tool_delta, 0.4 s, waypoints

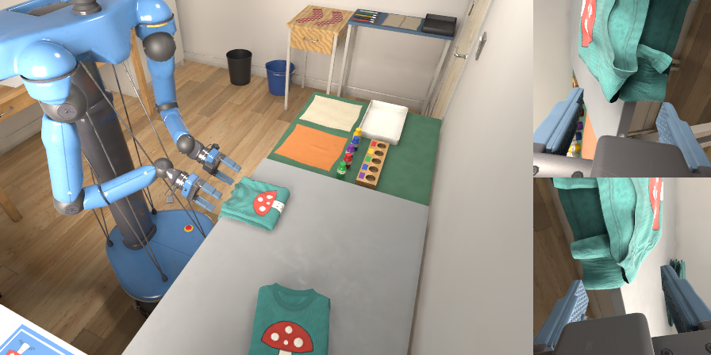R -186 930 867, 84 41 -37, 37 -91 -16, 80. L -125 929 1010, 84 41 -36, -37 91 16, 80. Base. Camera 958, 0 68 73, 100 -1 0

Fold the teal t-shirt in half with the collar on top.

R501491528523500500499 L500510529477501500499 B500500500
